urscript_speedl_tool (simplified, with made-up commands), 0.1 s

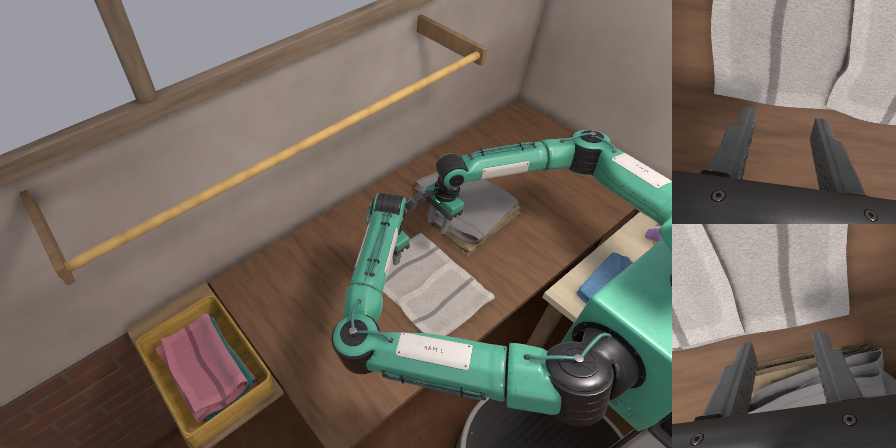R 260 1109 936, -6 100 -4, -57 0 82, 44. L 110 1109 825, 6 100 4, 58 0 -82, 43. Base. Camera 1258, -3 76 65, 100 4 0

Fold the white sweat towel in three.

right: speedl(in_tool([0.000, 0.000, 0.000, 0.00, 0.00, 0.00]), a=5)
right: rq_move(153)
left: speedl(in_tool([0.000, 0.000, 0.000, 0.00, 0.00, 0.00]), a=5)
left: rq_move(148)
set_base([0.000, 0.000, 0.00])
